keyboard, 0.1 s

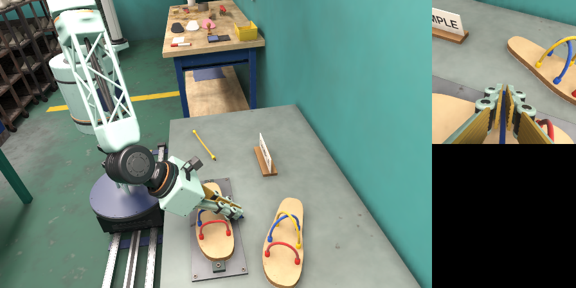R -6 640 556, 65 74 21, 30 0 -95, 6. Base. Camera 1465, -5 59 81, 100 9 0

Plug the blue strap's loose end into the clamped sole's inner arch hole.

> x5
